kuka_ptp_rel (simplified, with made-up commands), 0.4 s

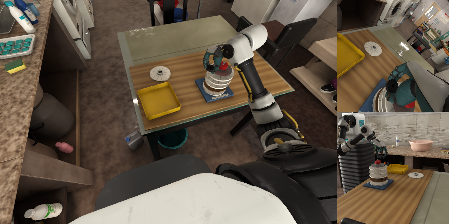R joints 19 42 113 45 -87 7, 495 -373 208, 0 0 -100, 99 17 0, 28, tips 14 25 124, 24 67 125, 6 70 125, -10 42 56, -22 42 51. Torso joints 365. Base. Camera 69 -27 670, 48 -16 -86, -31 -95 0

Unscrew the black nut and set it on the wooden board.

PTP_REL {A1 -11.65, A2 -14.81, A3 3.88, A4 -25.40, A5 2.56, A6 10.06}
GRIP(13.4)
